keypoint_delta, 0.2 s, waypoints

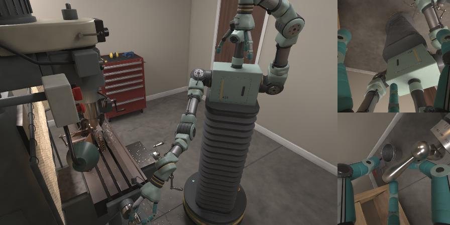R -130 797 510, -50 67 -55, 47 74 48, 49, tips 0 -35 147, 26 15 146, -28 16 146. L 303 205 893, 0 100 0, -97 0 22, 142, tips 0 82 147, 71 -41 147, -71 -41 147. Camera 1750, 0 50 87, 100 0 0

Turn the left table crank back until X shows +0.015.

R507492507483470483512524517t500488500i528492496m486508501 L500500501500500499500500499
